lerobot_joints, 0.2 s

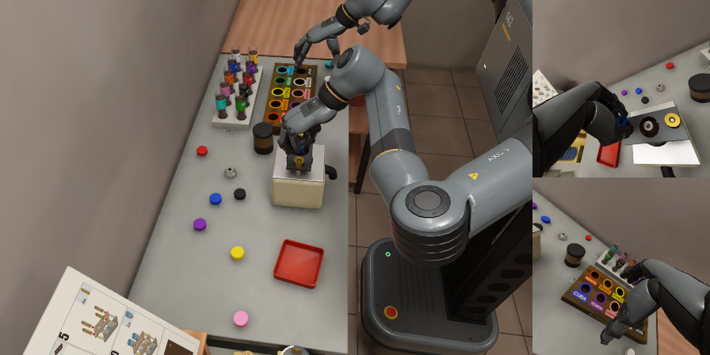R joints 45 100 -68 140 38 -51 79, 490 -260 996, 0 0 -100, 100 -1 0, 96, tips 17 -13 122, 29 106 123, 6 107 125, -18 107 121. L joints 63 54 -73 129 39 -99 109, 510 82 1008, 0 0 -100, -92 -39 0, 16, tips 16 -29 123, 25 -61 124, 6 -62 124, -14 -42 56. Torso joints 703. Base. Camera 472 717 1642, 12 -64 -76, -99 -16 -2
{"right_j1.pos": 45.3, "right_j2.pos": 99.6, "right_j3.pos": -68.0, "right_j4.pos": 140.4, "right_j5.pos": 38.1, "right_j6.pos": -50.6, "right_j7.pos": 78.7, "right_grip.pos": 100, "right_thumb_x.pos": 16.9, "right_thumb_y.pos": -12.7, "right_thumb_z.pos": 121.9, "right_index_x.pos": 29.1, "right_index_y.pos": 106.0, "right_index_z.pos": 123.5, "right_middle_x.pos": 5.6, "right_middle_y.pos": 107.0, "right_middle_z.pos": 124.6, "right_ring_x.pos": -18.0, "right_ring_y.pos": 106.8, "right_ring_z.pos": 121.1, "left_j1.pos": 62.6, "left_j2.pos": 53.9, "left_j3.pos": -72.9, "left_j4.pos": 129.3, "left_j5.pos": 39.1, "left_j6.pos": -98.9, "left_j7.pos": 108.6, "left_grip.pos": 17, "left_thumb_x.pos": 16.4, "left_thumb_y.pos": -28.9, "left_thumb_z.pos": 123.3, "left_index_x.pos": 24.8, "left_index_y.pos": -61.4, "left_index_z.pos": 124.5, "left_middle_x.pos": 5.6, "left_middle_y.pos": -61.6, "left_middle_z.pos": 124.3, "left_ring_x.pos": -13.5, "left_ring_y.pos": -42.3, "left_ring_z.pos": 56.3, "t1.pos": 702.7, "forward.pos": 0.0, "left.pos": 0.0, "turn_left.pos": 0.0}

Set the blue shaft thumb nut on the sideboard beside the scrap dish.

{"right_j1.pos": 45.2, "right_j2.pos": 99.6, "right_j3.pos": -68.0, "right_j4.pos": 140.5, "right_j5.pos": 38.0, "right_j6.pos": -50.6, "right_j7.pos": 78.7, "right_grip.pos": 100, "right_thumb_x.pos": 16.8, "right_thumb_y.pos": -12.7, "right_thumb_z.pos": 121.9, "right_index_x.pos": 29.1, "right_index_y.pos": 105.9, "right_index_z.pos": 123.5, "right_middle_x.pos": 5.6, "right_middle_y.pos": 107.0, "right_middle_z.pos": 124.6, "right_ring_x.pos": -18.0, "right_ring_y.pos": 106.8, "right_ring_z.pos": 121.1, "left_j1.pos": 60.1, "left_j2.pos": 61.8, "left_j3.pos": -72.1, "left_j4.pos": 133.1, "left_j5.pos": 37.5, "left_j6.pos": -89.7, "left_j7.pos": 99.4, "left_grip.pos": 1, "left_thumb_x.pos": 18.6, "left_thumb_y.pos": -46.8, "left_thumb_z.pos": 118.1, "left_index_x.pos": 23.9, "left_index_y.pos": -53.2, "left_index_z.pos": 122.2, "left_middle_x.pos": 5.6, "left_middle_y.pos": -54.7, "left_middle_z.pos": 121.6, "left_ring_x.pos": -13.4, "left_ring_y.pos": -42.4, "left_ring_z.pos": 56.2, "t1.pos": 702.8, "forward.pos": 0.0, "left.pos": 0.0, "turn_left.pos": 0.0}
